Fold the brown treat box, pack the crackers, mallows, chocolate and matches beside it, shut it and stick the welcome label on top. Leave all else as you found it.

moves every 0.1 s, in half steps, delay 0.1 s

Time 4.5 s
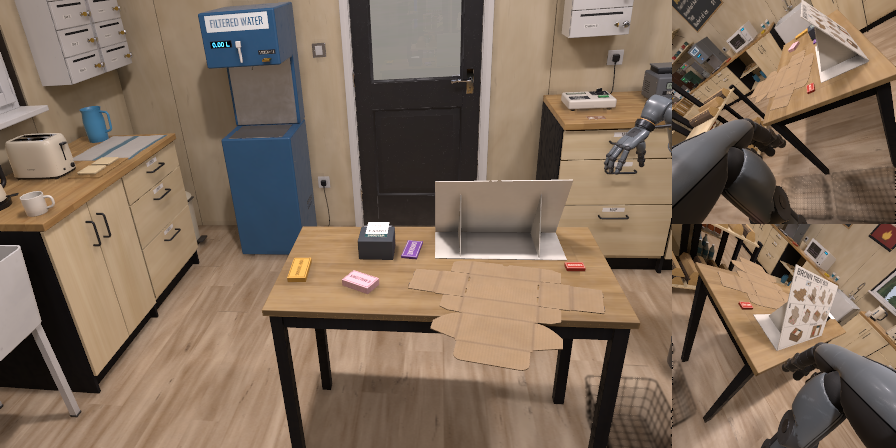C526 R744683690500600500405500468096t517487622i529606624m506607625r482607621e824692736 L781681598500600500595500532096t517513622i529394623m506393625r482393621e875679571

hold
B500500497
B501500489
B502500477
L499500502 B503500464
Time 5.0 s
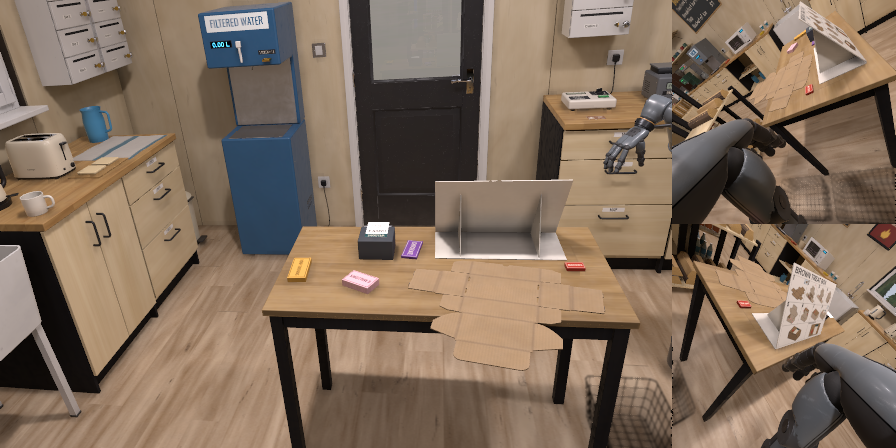C526 R744683692500600500405500470096t517487622i529606624m506607625r482607621e824692737 L780681599500600500595500530096t517513622i529394623m506393625r482393621e873679572

R499502504 L497500503 B504500454
B504500446
R500500503 L500500503 B505500439
L500500503 B506500433
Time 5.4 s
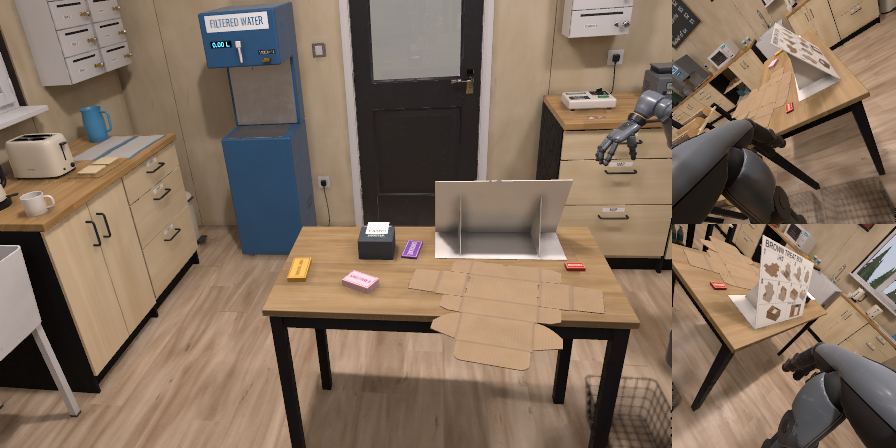C526 R746684713500600500401500484096t517487622i529606623m506607625r482607621e831692745 L767681616500600500599500516096t517513622i529394623m506393625r482393621e858679574

R502498501 B506500427
R500500503 B506499423
B507499421
L502498501 B507499421
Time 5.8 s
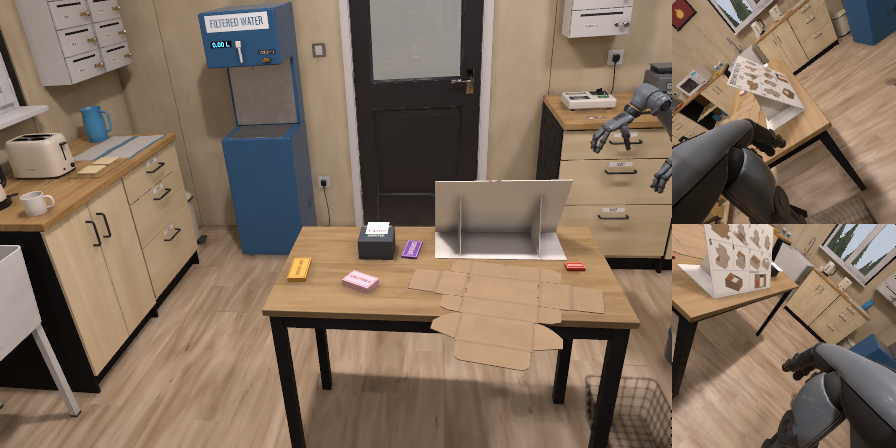C526 R755683744500600500400500507096t517487622i529606623m506607625r482607621e844692756 L754681645500600500600500494096t517513622i529394623m506393625r482393621e834680584

B506499422
B506499425
B506499431
B505499437
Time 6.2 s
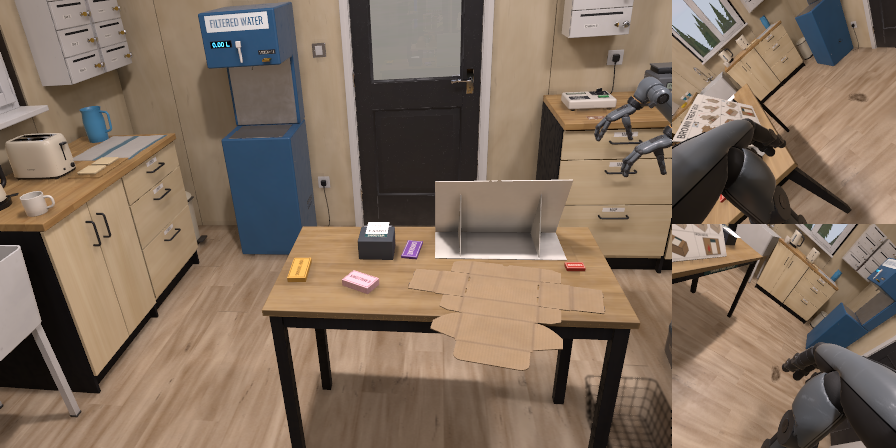C526 R771683774500600500404500529096t517487622i529606623m506607625r482607621e861692764 L747681677500600500596500471096t517513622i529394623m506393625r482393621e810679599

B504500444
R500498497 B504500453
B503500463
R498500499 L500500497 B502500474
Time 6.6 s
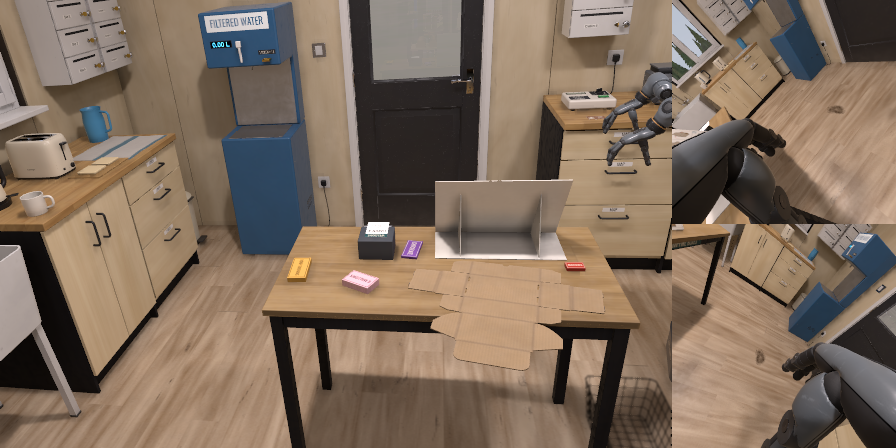C526 R786683791500600500410500544096t517487622i529606623m506607625r482607621e874692767 L747681700500600500590500456096t517513622i529394623m506393625r482393621e796679614

R497500497 B501500485
L499500494 B503500495
B510500501
L498500499 B524500505
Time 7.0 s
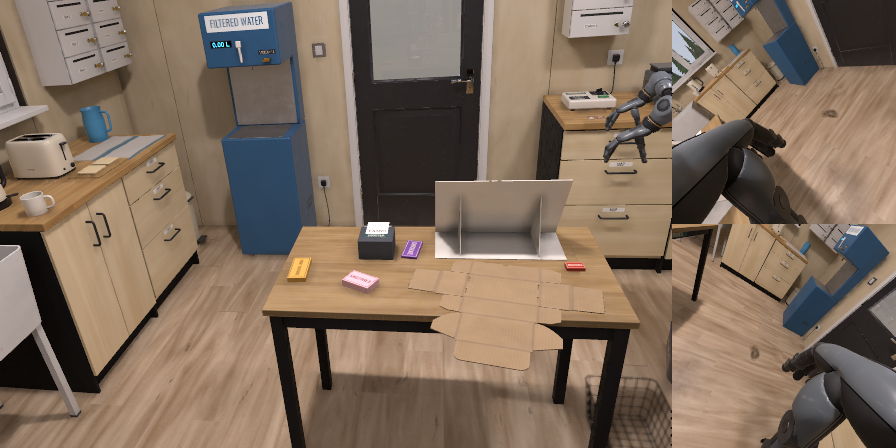C526 R789683795500600500412500548096t517487622i529606624m506607625r482607621e878692768 L747681705500600500588500452096t517513622i529394623m506393625r482393621e792679619

B538500507
B549500510
B556501511
B558501511
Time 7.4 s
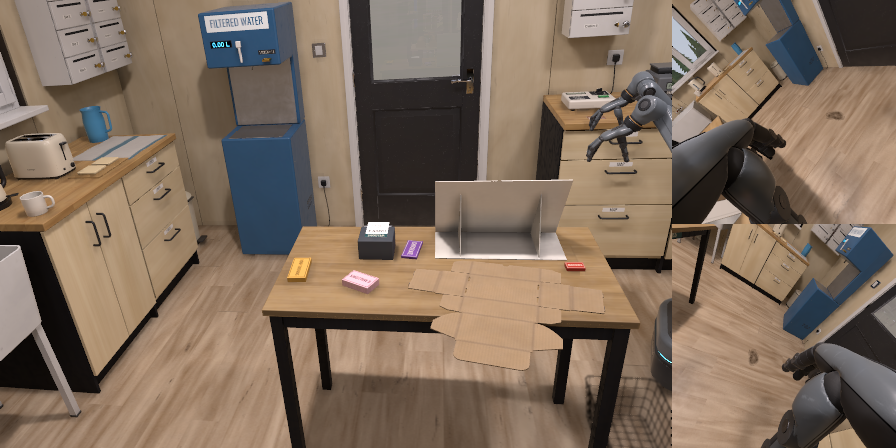C526 R771683802500600500411500546096t517487622i529606624m506607625r482607621e864692775 L731681711500600500589500454096t517513622i529394623m506393625r482393621e780680625

B556500509
B549500506
B540500507
R504498498 B526500506
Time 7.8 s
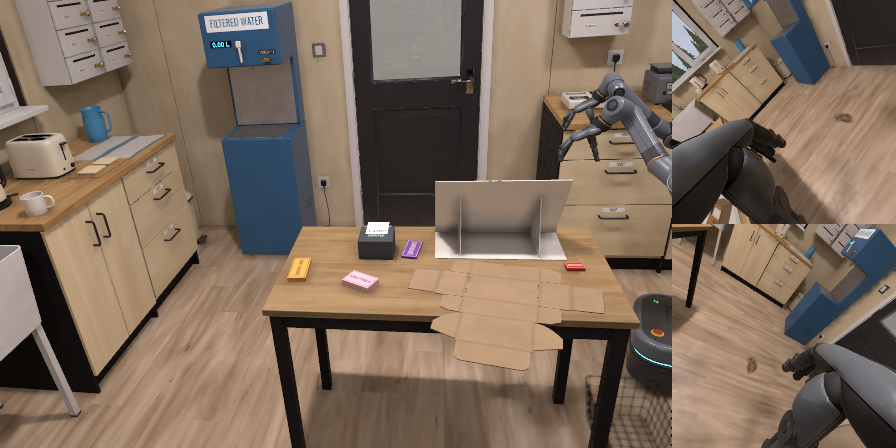C526 R747684810500600500410500544096t517487622i529606623m506607625r482607621e840692786 L709681719500600500590500456096t517513622i529394623m506393625r482393621e760679634

B511500502
hold
hold
hold
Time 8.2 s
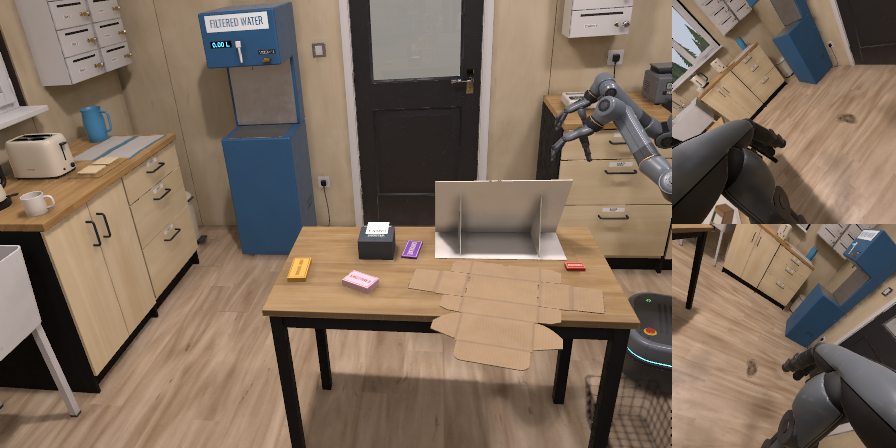C526 R743683811500600500410500543096t517487622i529606623m506607625r482607621e832692789 L706681719500600500590500457096t517513622i529394623m506393625r482393621e754679636

hold
hold
hold
hold
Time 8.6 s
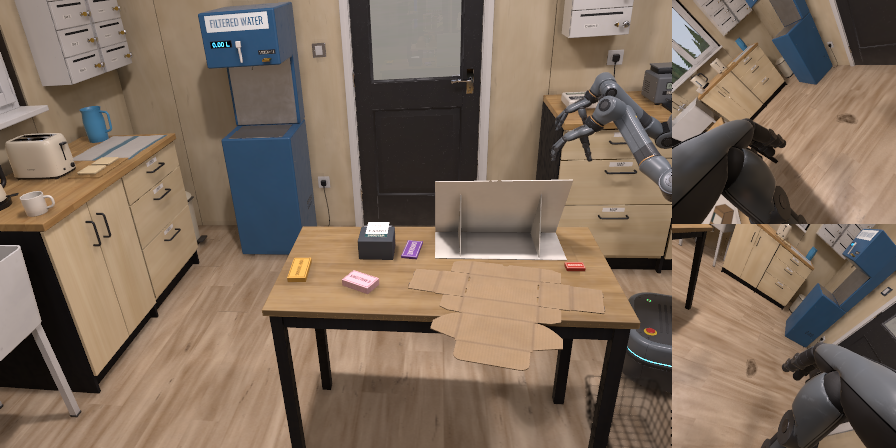C526 R742684812500600500410500543096t517487622i529606623m506607625r482607621e833692789 L705681719500600500590500457096t517513622i529394623m506393625r482393621e754680636

hold
hold
L496510471500496500500t500498501i500502501m500502500r500502500
L496518436500492500500t500493502i499507501m500508500r501508500
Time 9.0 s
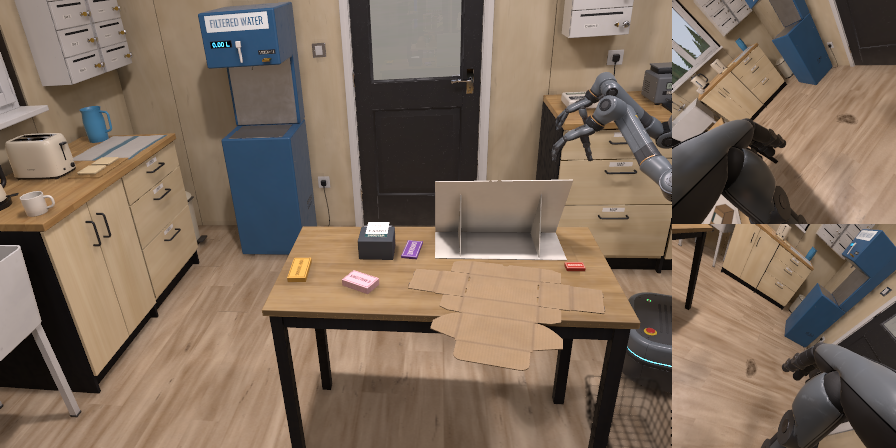C526 R743683812500600500410500544096t517487622i529606623m506607625r482607621e833692789 L706681719500600500590500457096t517513622i529394623m506393625r482393621e754679636

L496522414500490500500t500489501i499511501m500512500r501512500
L495526400500490500500t500490501i499512500m500512500r501512500
L494528398500488500500t500488500i499510500m500511500r501511500
L492530400500488500500t500493501i500503501m500502500r501506500
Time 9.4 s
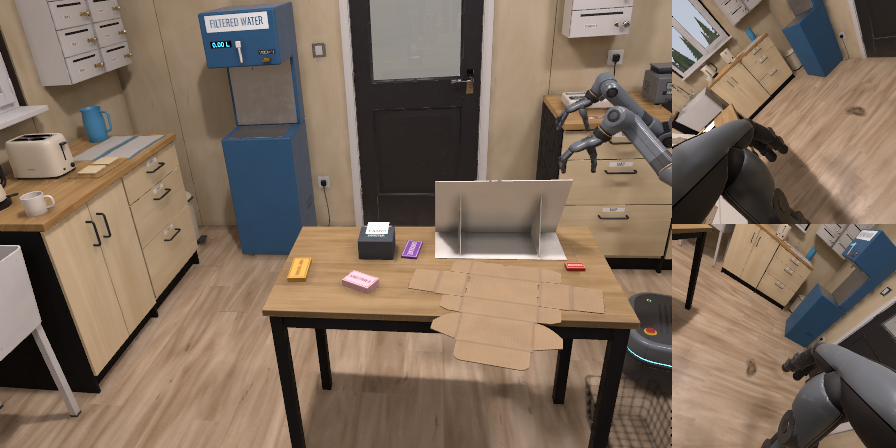C526 R743683811500600500410500543096t517487622i529606623m506607625r482607621e833692789 L705687699500600500593500464079t517501624i528407625m506406625r483406621e765680623

L492528400500488500500t500499500i500502500m500501500r500501500
L494528398500488500500t500499500m500501500r500501500
L492528397498488499500t500488500i499507500m500505500
L492526397498488499500t500500499i500501500m500502500r500502500
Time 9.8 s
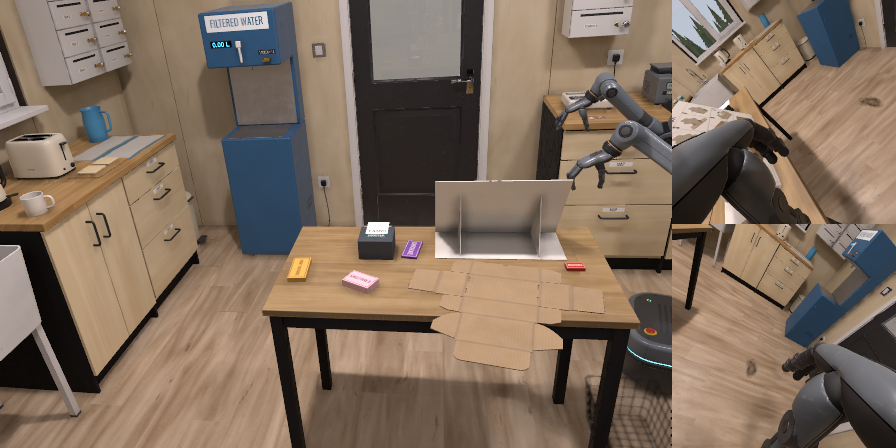C526 R743683811500600500410500543096t517487622i529606623m506607625r482607621e833692789 L703693677500600501596500472071t517497624i527410625m506409625r484410621e783680611

L488526399500490500500t500499500i500502500m500501500
L485524399499490502500t500504500i500498500m500501500
L484520398497490500500m500501500
L482518397498490499500t500501500i500499500
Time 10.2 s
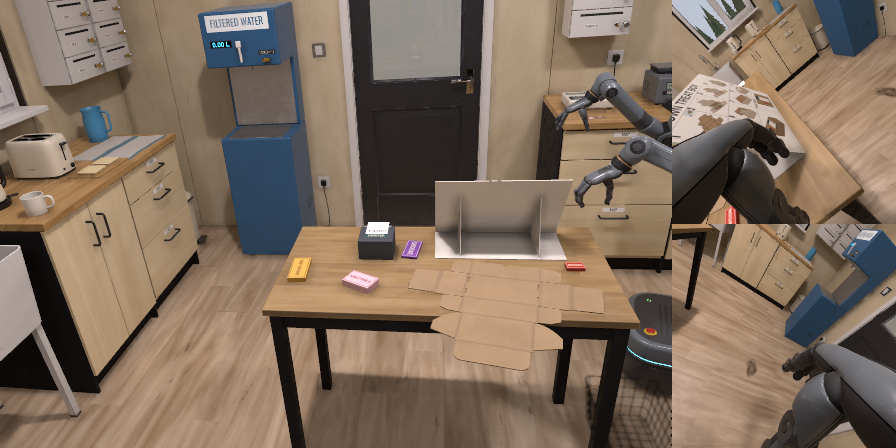C526 R743683811500600500410500543096t517487622i529606623m506607625r482607621e833692789 L701698654500600500598500480066t517494624i527412625m506411625r484411621e797678605

L479516397500492500500
L477514400499494502500
L475514399499492502500
L472512399500492500500
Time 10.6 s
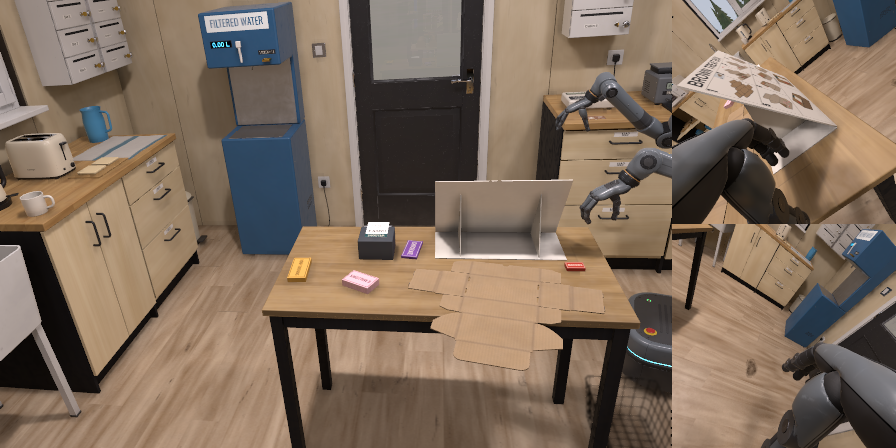C526 R743683811500600500410500543096t517487622i529606623m506607625r482607621e833692789 L696702632500600500599500485067t517495624i527412625m506412625r484411621e803675603

L463514404500494500500
L447516414
L425518440
L410518467
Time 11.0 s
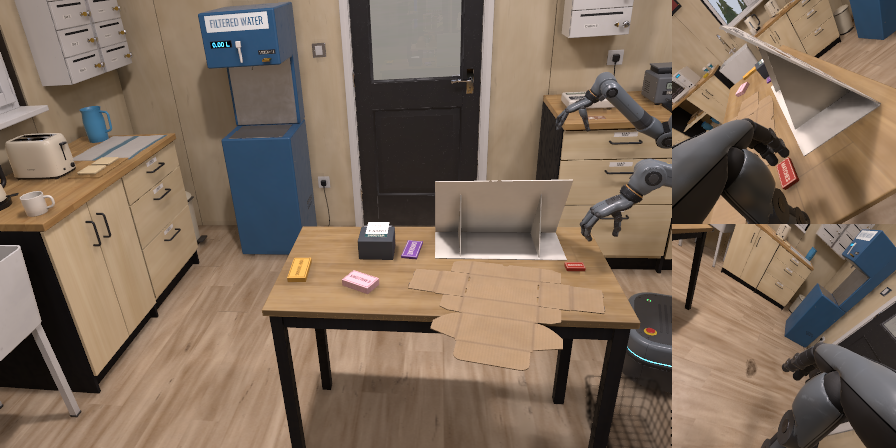C526 R743683811500600500410500543096t517487622i529606623m506607625r482607621e833692789 L687705612501600501599500489067t517495624i527412625m506412625r484411621e800673601

L417516488497502500500
L433512499
L465504505499502502500
L489500504
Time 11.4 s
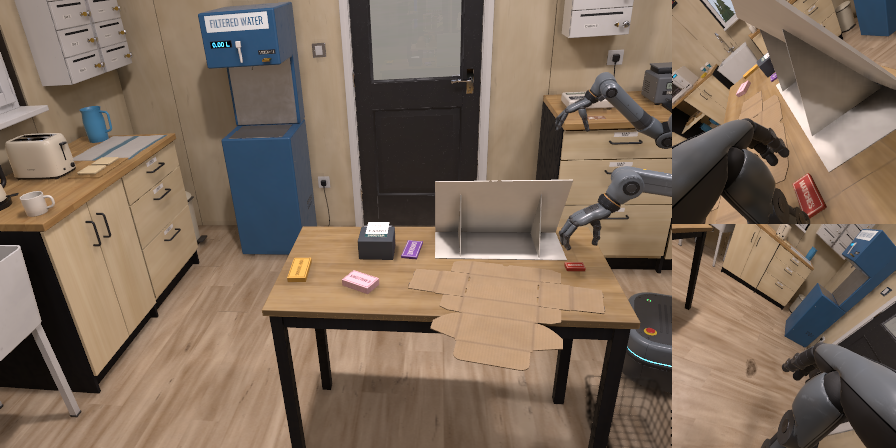C526 R743684811500600500410500544096t517487622i529606623m506607625r482607621e833692789 L670708609501600500599499488067t517495624i527412625m506412625r484411621e784671603

hold
hold
L500530503
L499560504
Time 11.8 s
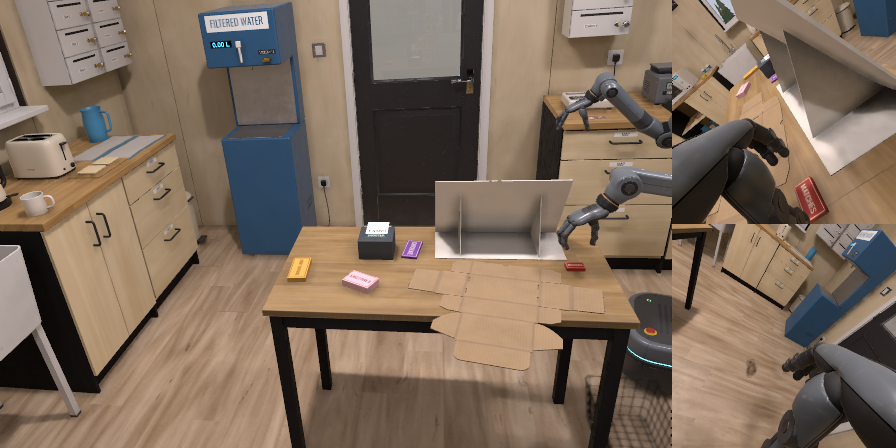C526 R743683811500600500410500543096t517487622i529606623m506607625r482607621e833692789 L670709609500600500599500487067t517495624i527412625m506412625r484411621e782671603

L500576503
L500574503
L502556501
L502534501
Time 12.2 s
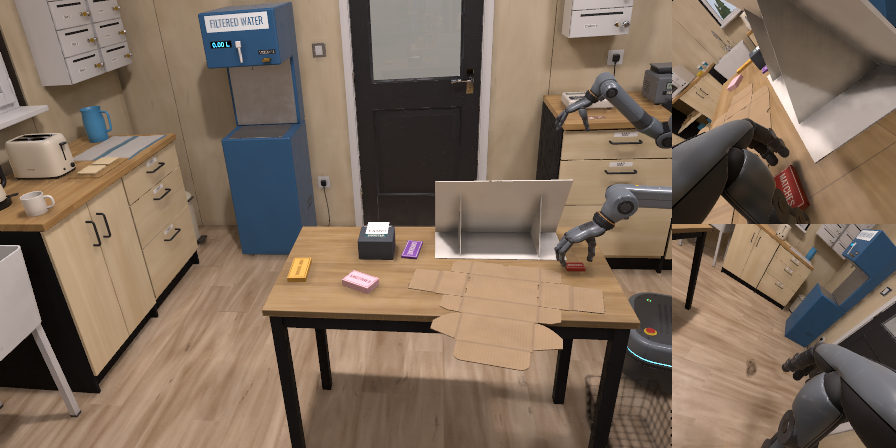C526 R743683811500600500410500543096t517487622i529606623m506607625r482607621e833692789 L670725610501600500599499487067t517495624i527412625m506412625r484411621e783675606

L502516501
hold
hold
Lt500496500i500505500m500506500r500505500
Lt500490500i499510500m500511500r501511500
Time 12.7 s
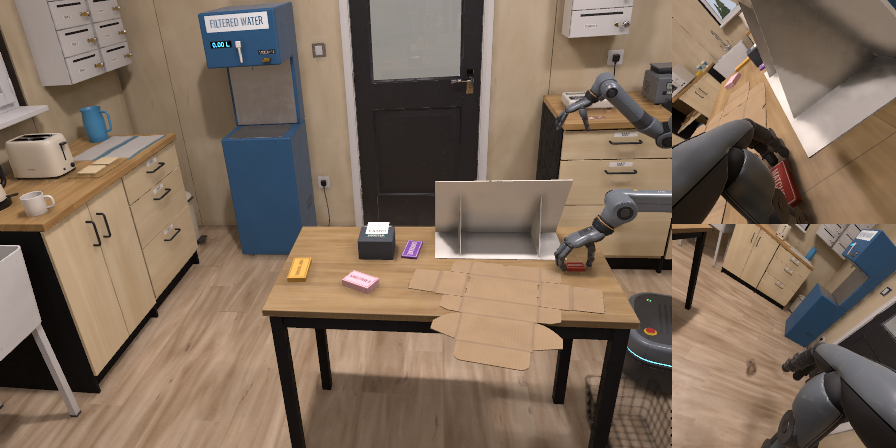C526 R743683811500600500410500543096t517487622i529606623m506607625r482607621e833692789 L670728610500600500599500487067t517495624i527412625m506412624r484411621e783677608

Lt500489500i499510500
Lt500497500i500501500m500501500r500505500
Lt500494500i500502500m500500499r500503500
Lt500489498i500504499m500502499r500502500
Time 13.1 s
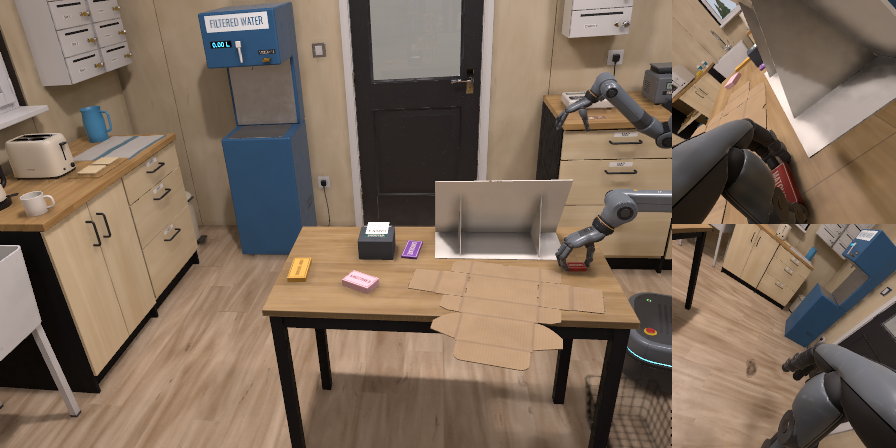C526 R743683811500600500410500543096t517487622i529606623m506607625r482607621e833692789 L670727610500600500599500487052t517489624i527420625m506420625r485421621e783677608

L500484500t500488498
L503452500t500487498i499508499m500505500
L520428498500498500500m500506500r500503499
L548422496
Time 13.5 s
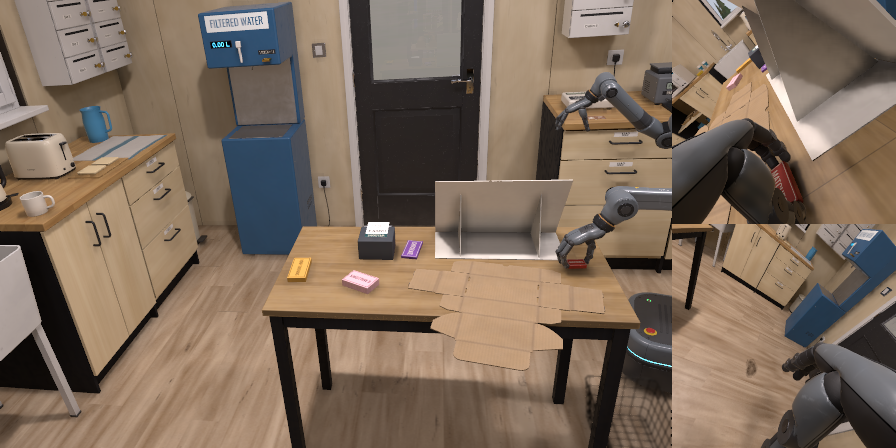C526 R743683811500600500410500543096t517487622i529606623m506607625r482607621e833692789 L670723610500600500599500487050t517486623i527420624m506419624r484420621e783675606

L571426499500498500500t500487499
L583436510
L578450534t500488499r500502500
L561462567
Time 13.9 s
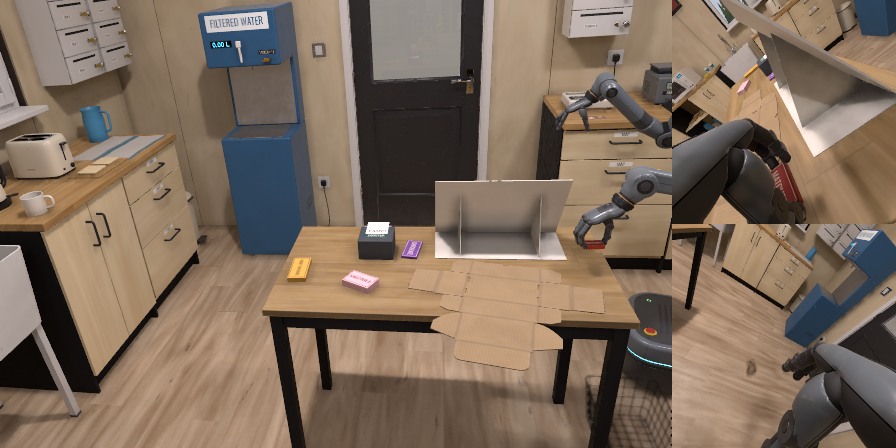C526 R743683811500600500410500543096t517487622i529606623m506607625r482607621e833692789 L681709610500600500599500489049t517487623i526421625m506420625r485421621e796673601

L542474590501504498500i500505500m500504499
L529484602501506498500
L524488606501508498500t500489499e492504504
L521488606501508498500
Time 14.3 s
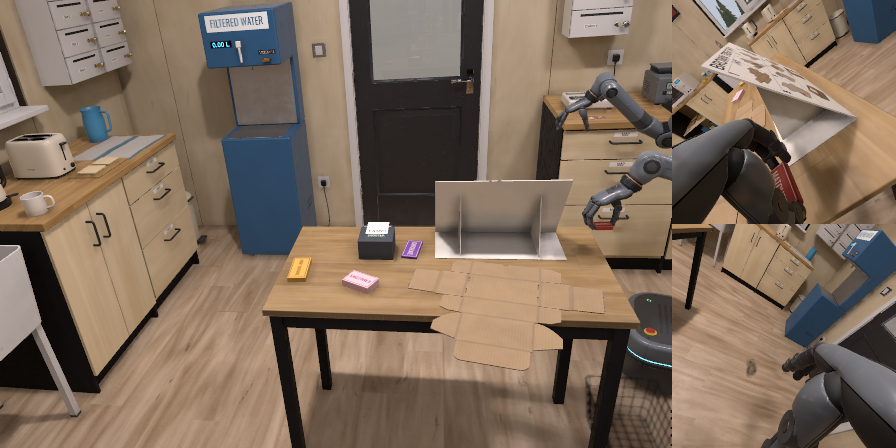C526 R743683811500600500410500543096t517487622i529606623m506607625r482607621e833692789 L694701628500600500599500487049t517487624i526421625m506420624r485421621e803674602

L519488605500508500500
L517486605500510500500
L514486608502512501500
L512486607502514501500
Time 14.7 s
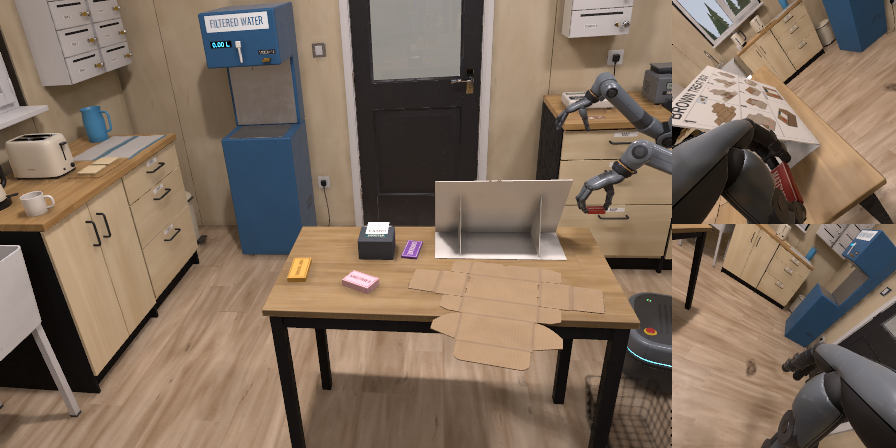C526 R743683811500600500410500543096t517487622i529606623m506607625r482607621e833692789 L698698651500600499598500481049t517487624i526421625m506420624r485421621e797676604

L510484607502516501500
L508482606502516501500
L505484606503518503500
L502484606503518503500
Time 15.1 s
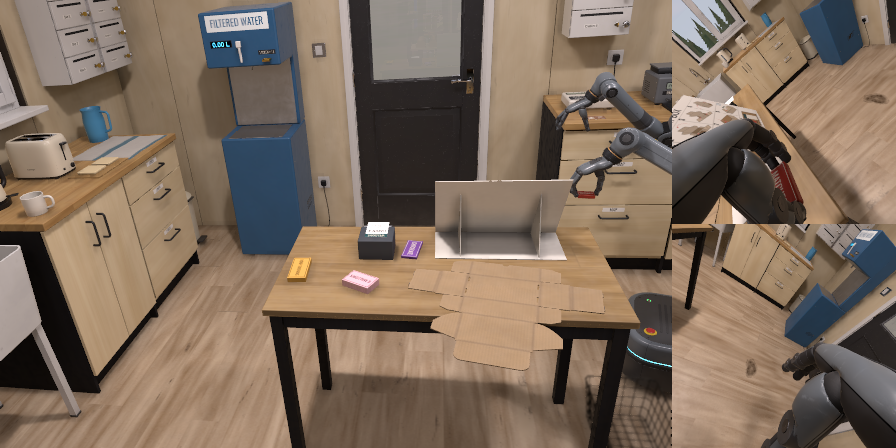C526 R743683811500600500410500543096t517487622i529606623m506607625r482607621e833692789 L700695675498600500595501470049t517487624i526421625m506420624r485421621e785678608

L502482606503520503500
L502482606503520503500
L502482606502520504500
L502482606502518504500
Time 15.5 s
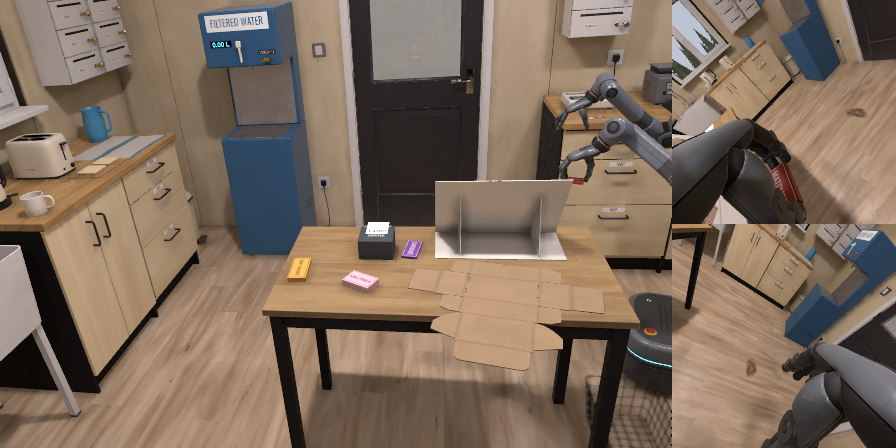C526 R743683811500600500410500543096t517487622i529606623m506607625r482607621e833692789 L700692695497600502591504458049t517487624i526421625m506420624r485421621e770680617

L503484596503516503500
L503486578503514503500
L502490551502510501500
L502496523
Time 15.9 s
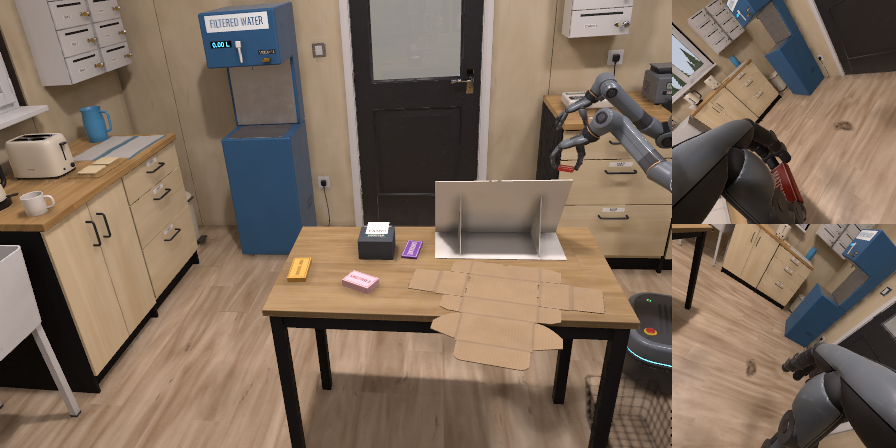C526 R743684812500600500410500544096t517487622i529606623m506607625r482607621e833692789 L700688719494600503584506446049t517487624i526421625m506420624r485421621e758680630

hold
hold
hold
B501500500
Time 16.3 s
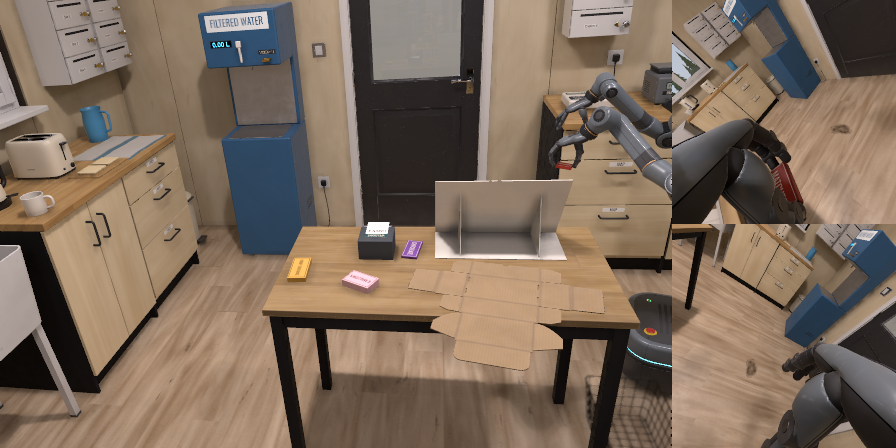C526 R743683811500600500410500543096t517487622i529606623m506607625r482607621e833692789 L701687722495600503583506444049t517487624i526421625m506420624r485421621e757680632

B504500500
B508500500
B513500500
B518500500
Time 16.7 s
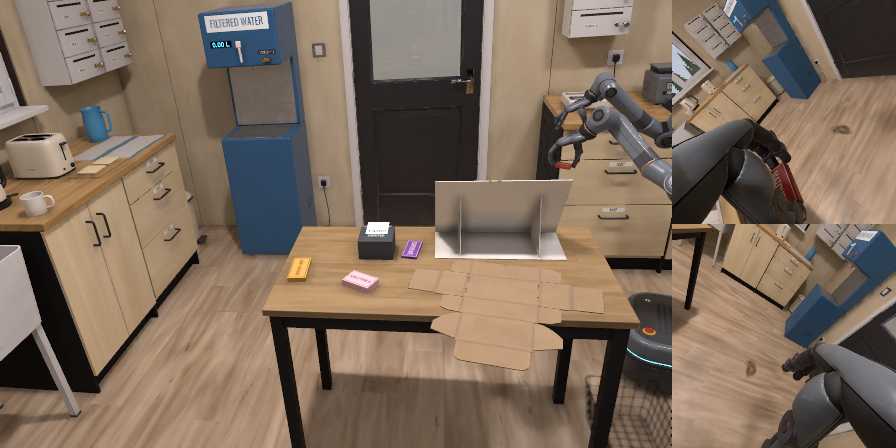C526 R742683812500600500410500543096t517487622i529606623m506607625r482607621e831692790 L699687723494600504583507444049t517487624i526421625m506420624r485421621e755680633

B522500501
B526500501
B530500501
B533500501
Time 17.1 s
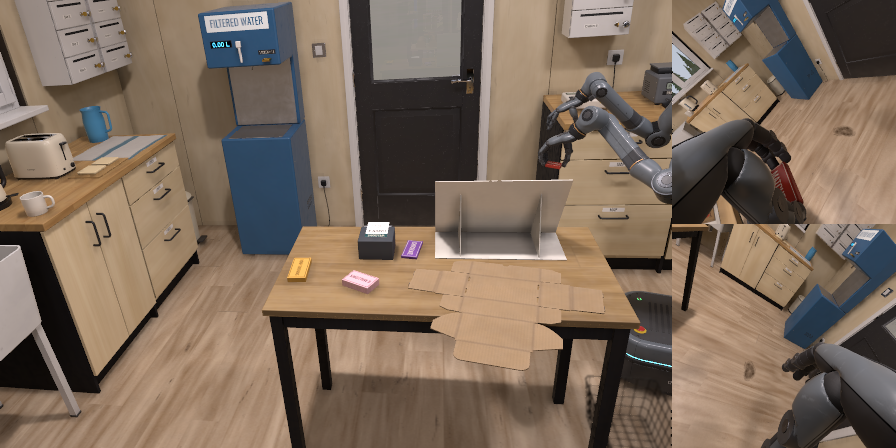C526 R733683816500600500410500543096t517487622i529606623m506607625r482607621e823692794 L691687727494600504583507444049t517487624i526421625m506420624r485421621e747680637

B537500501
B542500500
B546500500
B549500500
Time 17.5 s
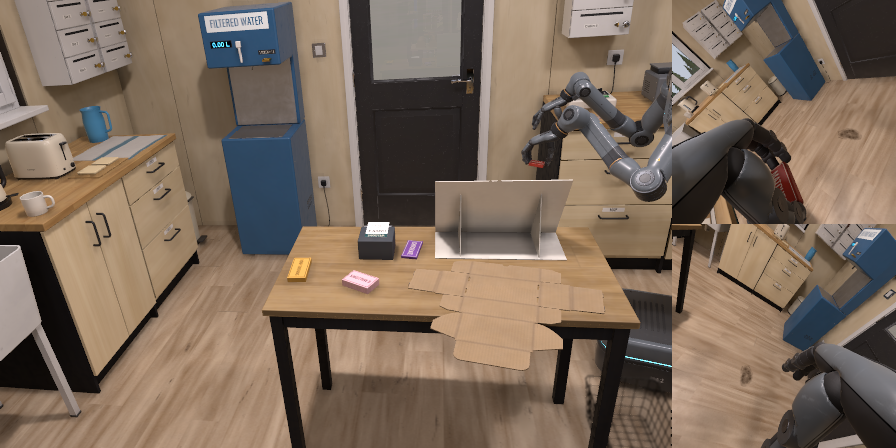C526 R719683823500600500410500543096t517487622i529606623m506607625r482607621e808692801 L676687733494600504583507444049t517487624i526421625m506420624r485421621e733680644

B552500501
B555500501
B557500501
B560500501
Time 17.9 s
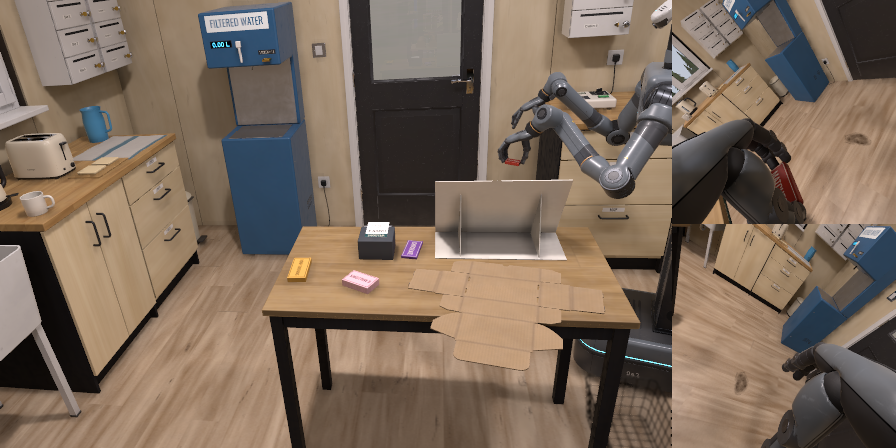C526 R698683833500600500410500543096t517487622i529606623m506607625r482607621e788692811 L656687743494600504583507445049t517487624i526421625m506420624r485421621e712680654

B563500501
B566500501
B568500501
B569500501
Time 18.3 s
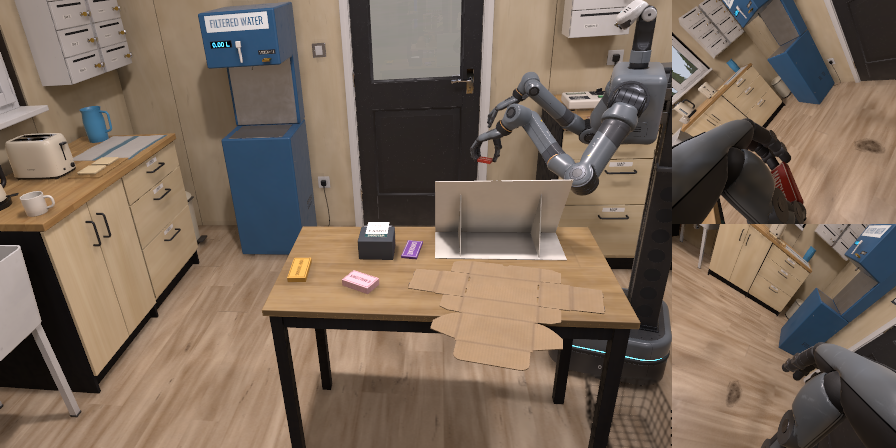C526 R673683845500600500410500543096t517487622i529606623m506607625r482607621e763692823 L631687755494600504583507445049t517487624i526421625m506420624r485421621e688680665

B570500501
B572500501
B573500500
B574500500
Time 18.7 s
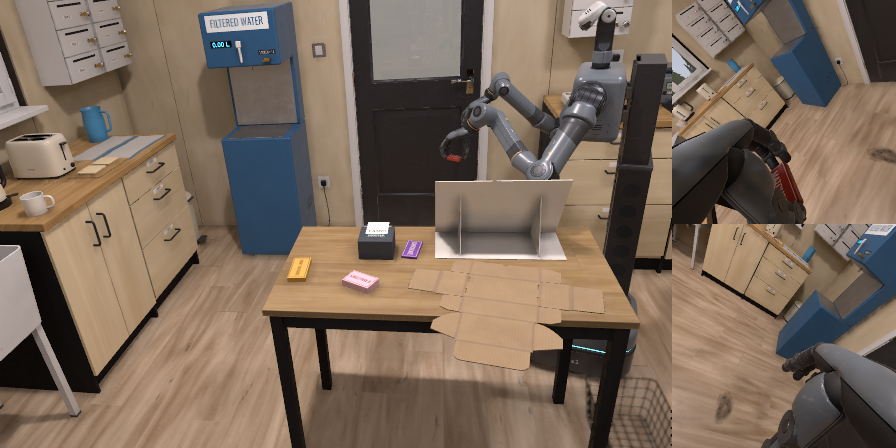C526 R648683856500600500410500543096t517487622i529606623m506607625r482607621e734692836 L607687766494600504583507445049t517487624i526421625m506420624r485421621e660680679

B575500501
B575500501
B575500501
B574500501
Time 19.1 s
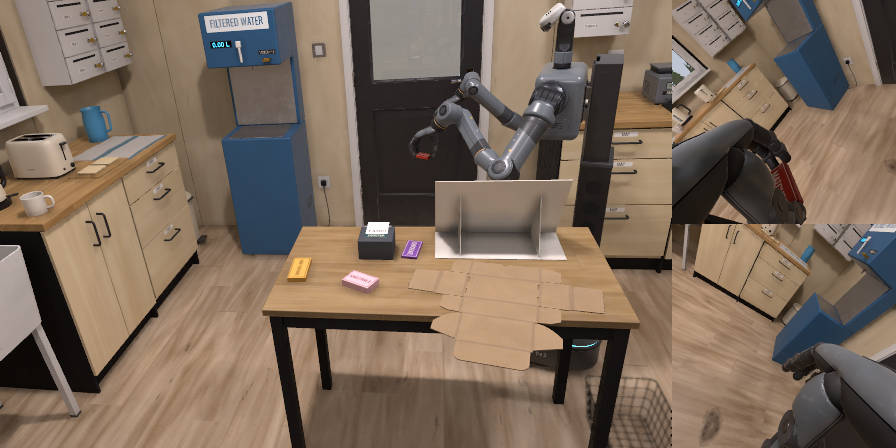C526 R618683870500600500410500543096t517487622i529606623m506607625r482607621e705692851 L577687780494600504583507445049t517487624i526421625m506420624r485421621e630680693

B574500501
B573500501
B572500501
B572500501
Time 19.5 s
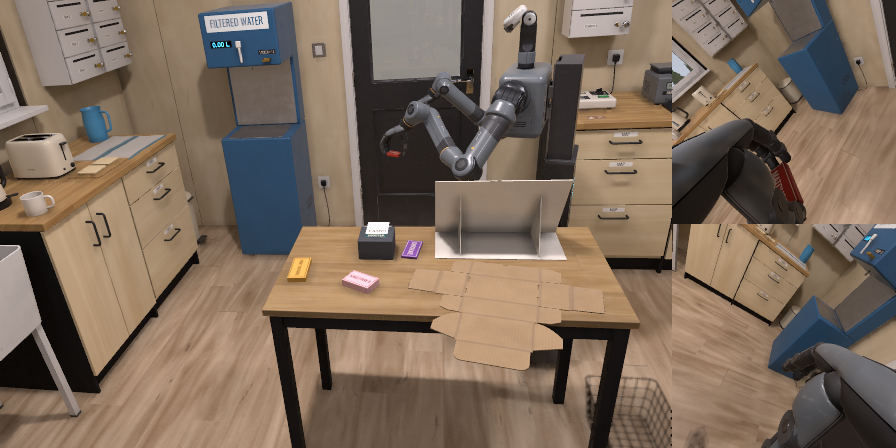C526 R585683886500600500409500542096t517487622i529606623m506607625r482607621e675692864 L544687796495600503583506445049t517487624i526421625m506420624r485421621e601680707

B570500501
B568500501
B566500501
B564500501
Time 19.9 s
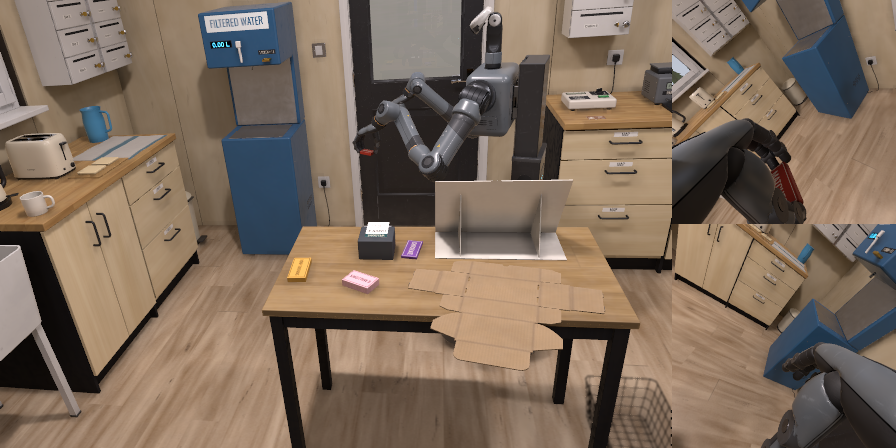C526 R556684899500600500409500542096t517487622i529606623m506607625r482607621e647692878 L516688809495600503584506445049t517487624i526421625m506420624r485421621e574680720

B561500501
B558500500
B555500500
B552500500
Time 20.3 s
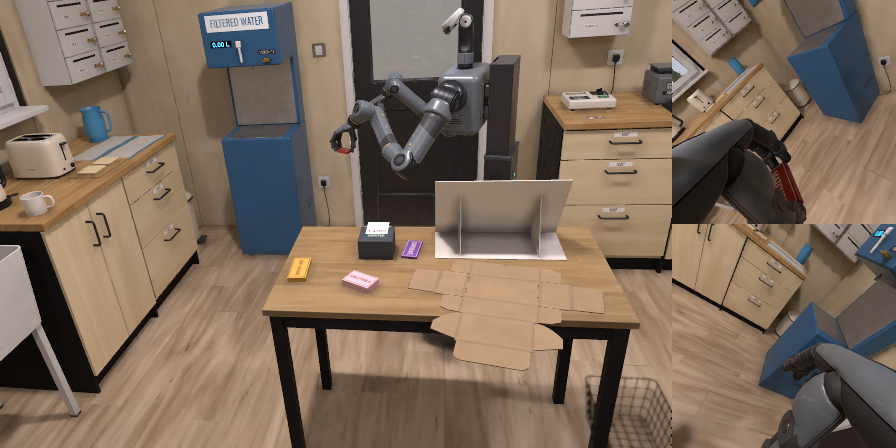C526 R532684910500600500409500542096t517487622i529606623m506607625r482607621e622692889 L491687820495600503584506446049t517487624i526421625m506420624r485421621e549680731

B549500501
B546500501
B542500501
B538500500
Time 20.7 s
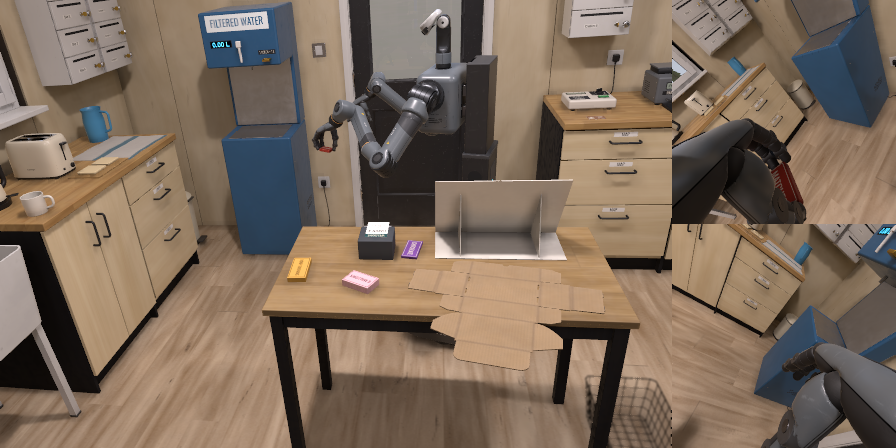C526 R512684919500600500409500542096t517487622i529606623m506607625r482607621e602692898 L471687829495600503584506446049t517487624i526421625m506420624r485421621e529680740

B534500500
B530500500
B527500500
B523500500
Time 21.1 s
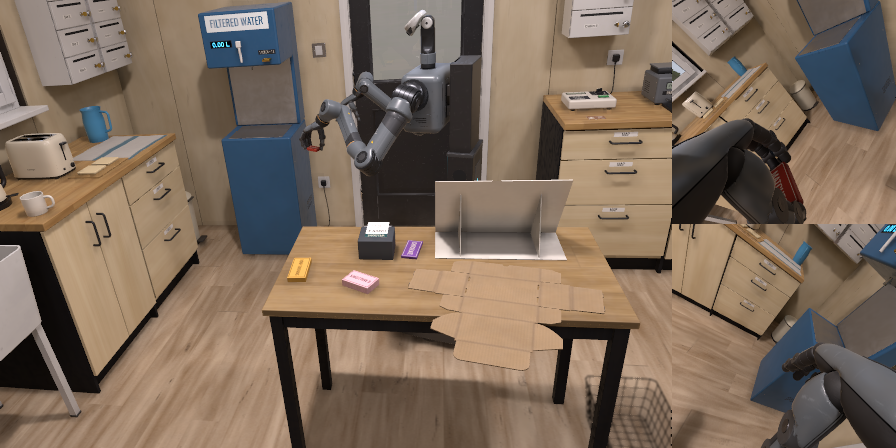C526 R499684925500600500409500542096t517487622i529606623m506607625r482607621e588692905 L459687835495600503584506446049t517487624i526421625m506420624r485421621e515680746

B518500500
B513500500
B509500500
B505500500
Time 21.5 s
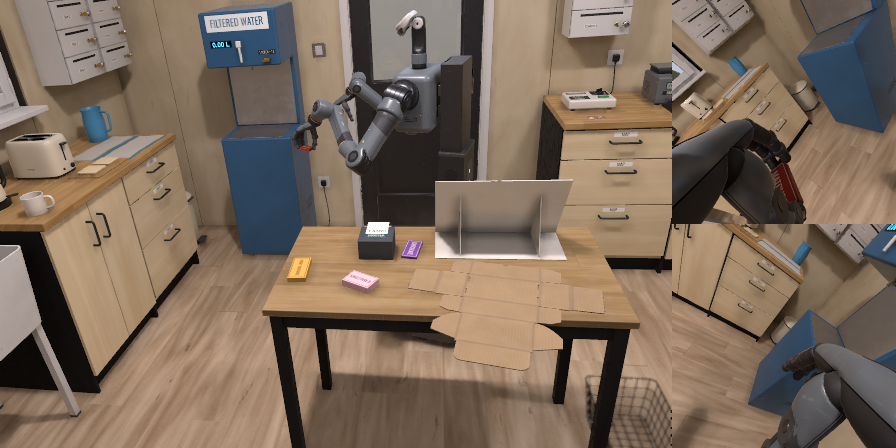C526 R490684929500600500409500542096t517487622i529606623m506607625r482607621e581692908 L449688839495600503584506446049t517487624i526421625m506420624r485421621e508680750

B502500501
B503500503
B507500506
B512500510
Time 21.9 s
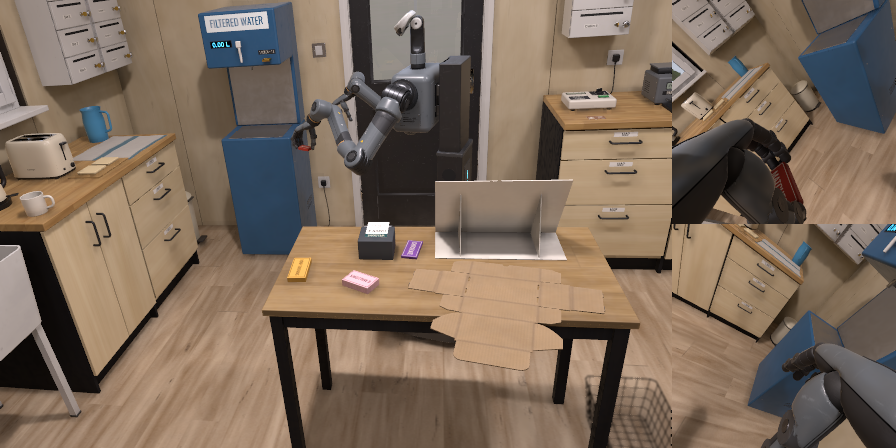C526 R489683929500600500409500541096t517487622i529606623m506607625r482607621e579692909 L448687839494600503584507446049t517487624i526421625m506420624r485421621e507680750

B516500514
B519501518
Lt501489499i500505499m500505499 B523501521
L500500497 B527501523
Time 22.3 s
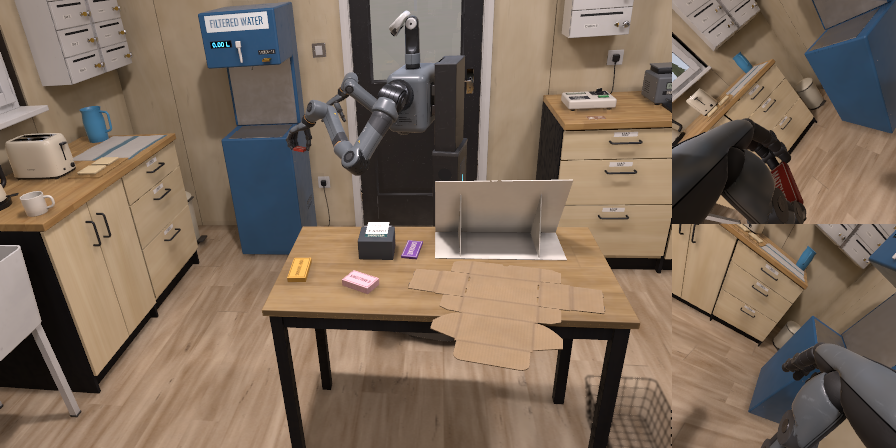C526 R478684928500600500407500538096t517487622i529606623m506607625r482607621e569692911 L442687836494600503586507450049t517487624i526421625m506420624r485421621e503680750

R498500499 B531501525
B534501529
B537501532
R498500499 B541502535
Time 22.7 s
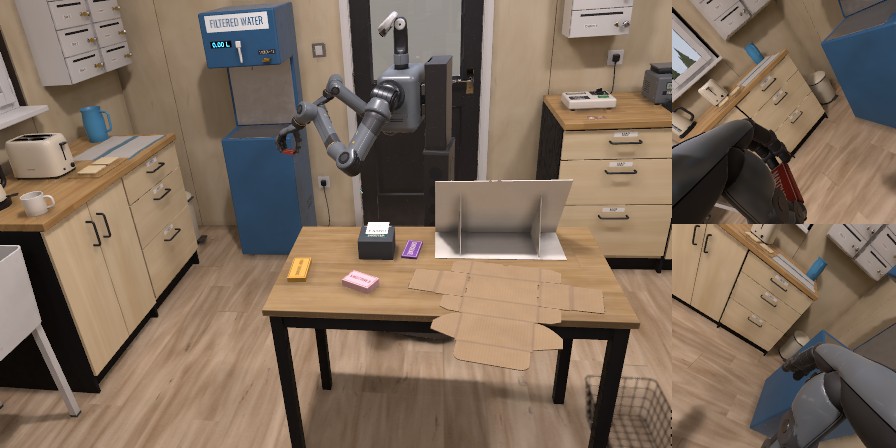C526 R458683924500600500405500530096t517487622i529606623m506607625r482607621e550692914 L429687829494600503590507457049t518487624i526421624m506421624r485421621e497680748

B545502539
L498500499 B547502540
B550502541
B553502545
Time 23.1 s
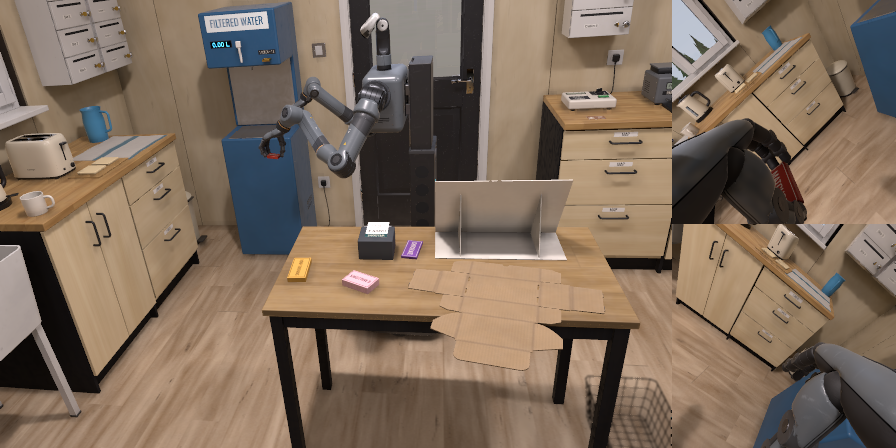C526 R433683916500600500402500520096t517487622i529606623m506607625r482607621e521692916 L413687819494600502594507466049t518487624i526421624m506421624r485421621e489680745

B556503548
B558503551
R497500497 B561503552
B563503553
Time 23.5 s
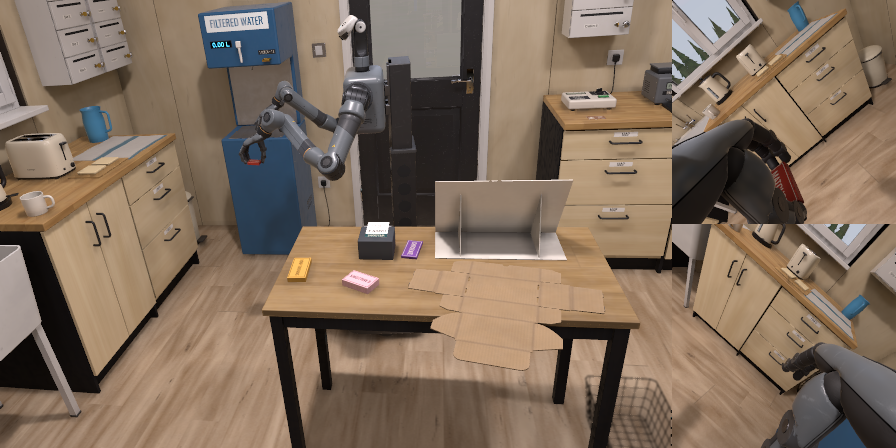C526 R394683899500600500400500504096t517487622i529606623m506607625r482607621e485692914 L391687800493600501598507482049t518487624i526421624m506421624r485421621e478680740

B565504556
B567504558
B569504557
B570504558
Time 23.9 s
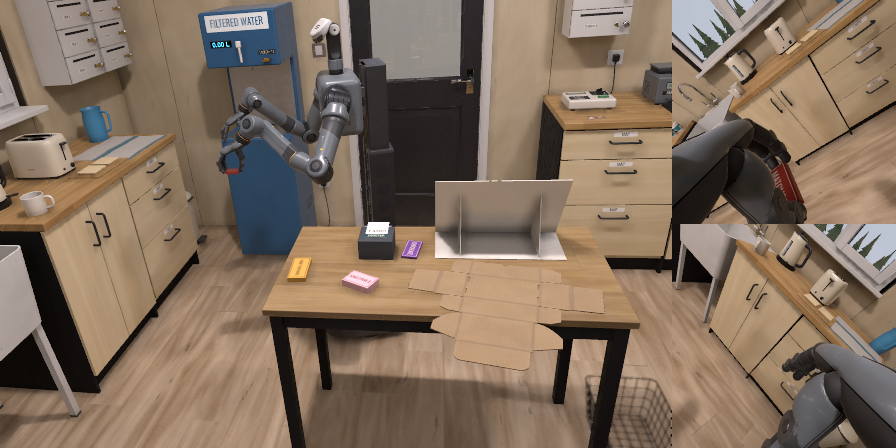C526 R356683874500600499401500487096t517487622i529606623m506607625r482607621e444692904 L370687776493600500600507499049t518487624i526421624m506421624r485421621e467680732

L500500497 B571504561
R501500498 B572505562
B574505563
Lt499488499 B575505563
